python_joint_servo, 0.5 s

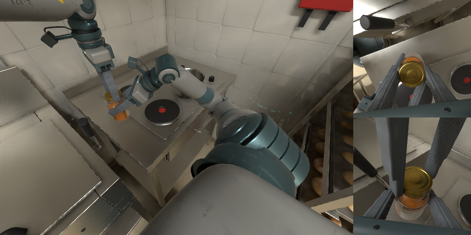R joints 29 50 -8 141 66 -82 -162, 546 -236 130, 64 50 -59, 62 -79 0, 69. L joints 123 -18 -111 64 -48 79 150, 540 -240 188, 0 -1 -100, 98 -21 0, 60. Torso joints 653. Camera 105 -66 492, 43 -54 -73, -78 -62 0
right.servo_j([0.509, 0.879, -0.131, 2.456, 1.159, -1.431, -2.834])
right.gripper.move(0.069)
left.servo_j([2.144, -0.317, -1.929, 1.114, -0.829, 1.383, 2.620])
left.gripper.move(0.060)
torso.move(0.653)

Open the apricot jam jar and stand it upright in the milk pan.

right.servo_j([0.471, 0.913, -0.085, 2.462, 1.166, -1.417, -2.822])
right.gripper.move(0.051)
left.servo_j([2.170, -0.320, -1.909, 1.078, -0.813, 1.429, 2.602])
left.gripper.move(0.039)
